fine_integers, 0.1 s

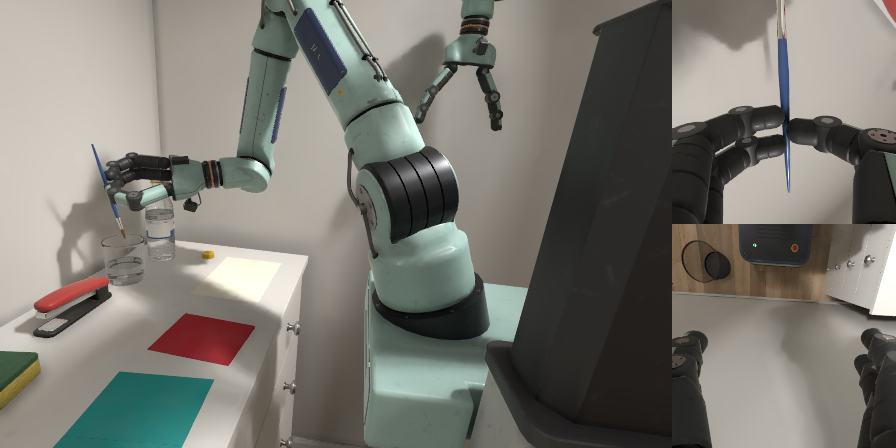R 443 78 1258, 0 0 -100, 0 100 0, 152, tips 0 -92 177, 15 90 178, -15 90 178. L 180 773 1072, -47 87 -13, -79 -48 -38, 0, tips 0 14 158, 15 -9 160, -15 -9 159. Camera -444 293 1237, 95 5 -29, 8 -99 9
44319,7780,125847,6,31413,15,15230,0,-9175,17672,1517,9013,17823,-1517,9013,17823,17981,77290,107188,-17540,6221,12180,4,0,1366,15820,1517,-886,15984,-1517,-889,15942

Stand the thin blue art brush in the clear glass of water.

44318,7775,125852,6,31419,12,15230,0,-9174,17672,1517,9012,17824,-1517,9012,17824,18409,77370,103611,-17558,6230,12180,0,0,1121,15664,1517,-659,15892,-1517,-767,15887
